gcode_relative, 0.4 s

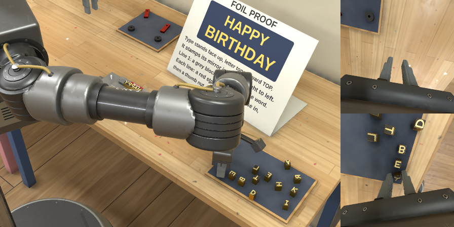R 484 -373 33, 0 0 -100, -63 -77 0, 23. L 403 361 119, 0 0 -100, -91 -41 0, 23. Base. Camera -10 -1035 1055, 32 63 -71, 89 -45 1

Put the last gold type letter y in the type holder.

T1 G91 G1 X0.5 Y-0.1 Z0.1 A0.0 B0.0 C0.0 S0.0
